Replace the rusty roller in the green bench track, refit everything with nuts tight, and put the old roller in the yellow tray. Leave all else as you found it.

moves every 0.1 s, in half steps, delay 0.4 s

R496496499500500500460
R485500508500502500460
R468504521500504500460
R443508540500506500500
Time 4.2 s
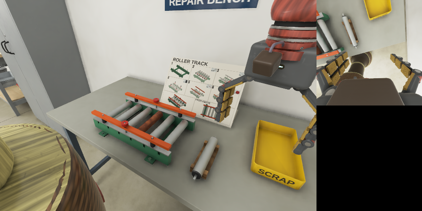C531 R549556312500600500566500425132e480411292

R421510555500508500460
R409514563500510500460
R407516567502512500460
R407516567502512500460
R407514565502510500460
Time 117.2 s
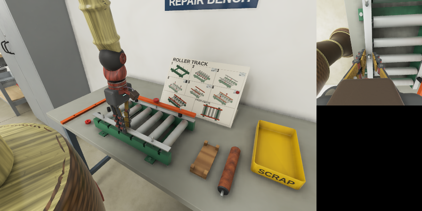C531 R463600375500600500557499582021e451432342

R500506498
R501508496
R501508496
R500506498
hold
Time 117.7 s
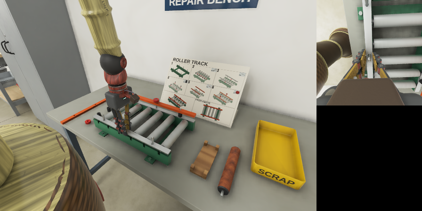C531 R463603375500600500557500582021e451434344

hold
R500496498
hold
hold
hold
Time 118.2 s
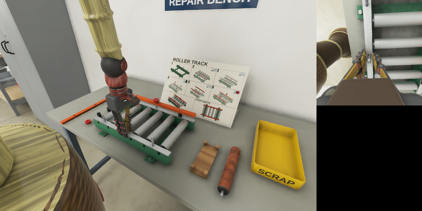C531 R464605375500600500557500582021e452436345

R499496496500500500514
hold
hold
hold
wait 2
R500498498
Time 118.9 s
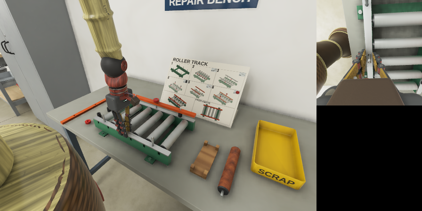C531 R464605375500600500557500582021e452436345

hold
R500492498
R500472498
R498448500
R496424501
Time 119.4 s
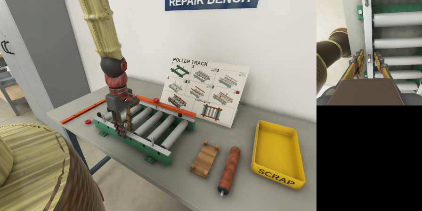C531 R463605375500600500557500582036e452436345

R490416511500502500500
R476436537500510502500
R460464563498516502500
R451486583498518500500
R445496591500520500500
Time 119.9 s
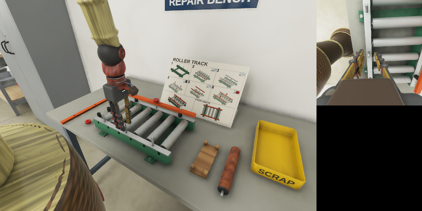C531 R463591377501600501558499582036e448425337

R444498590502522502500
R444494588502522502500
R446494589502522500500
R444496588502522500500
R444496588502520502500
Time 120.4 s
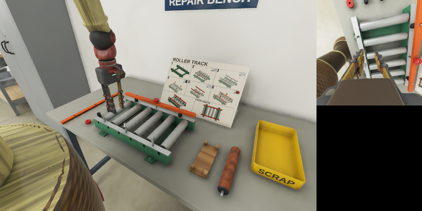C531 R452587396501600500570500572036e441426343

R445496591502520502500
R445500591502522500500
R446510585502520500500
R455536570502516500500
R468562550502514502500
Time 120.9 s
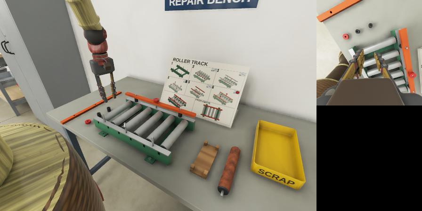C531 R437586421500600500582500557036e433434355

R484576526
R495574505504502501500
R501556496
R501532494
R501512494
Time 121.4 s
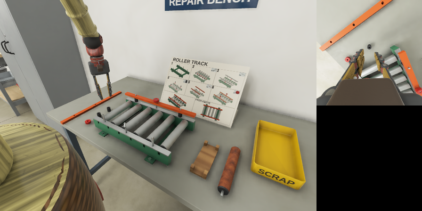C531 R426597441500600499590500543036e426449368

R501502496
hold
hold
hold
hold
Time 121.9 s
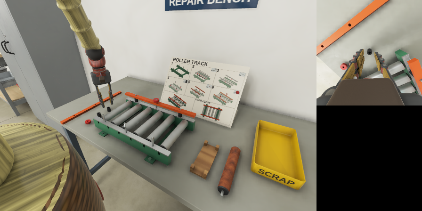C531 R425608441500600500591500543036e425458372

hold
R500516498
R502534498
R503540496
R502530500
R501516496
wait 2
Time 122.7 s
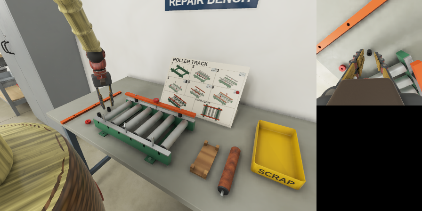C531 R426612441500600500590500543036e426462374

R499494496500500500478
R500496498
hold
hold
hold
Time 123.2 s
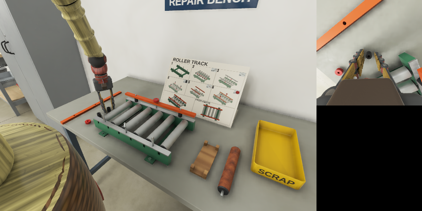C531 R426617441500600500590500543036e426465375

hold
hold
hold
R498496498
R498496498500500500495
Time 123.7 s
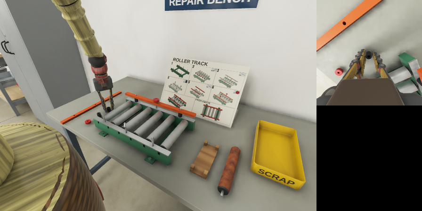C531 R426617441500600500590500543021e426465375

hold
hold
hold
hold
hold
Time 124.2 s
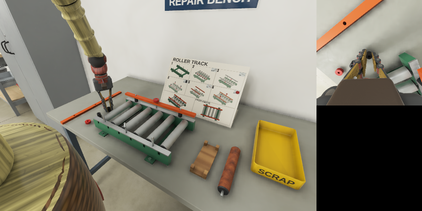C531 R426617441500600500590500543017e426465375

R501472496
R500446498
R500414500
R501396494
R505386491
R513396480
R533426457
R551458433
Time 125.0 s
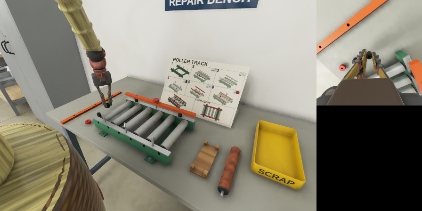C531 R426607441500600500590500543017e426457372

R566482415
R570492412
R571496408
R569496407
R569496409
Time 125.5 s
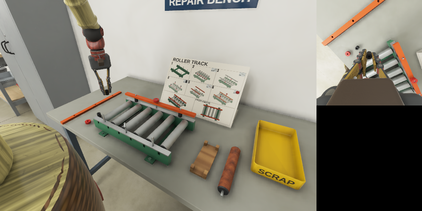C531 R432585433500600501590500543017e430439361

R569498409
R571498410
R571498408
R571496408
R571496408
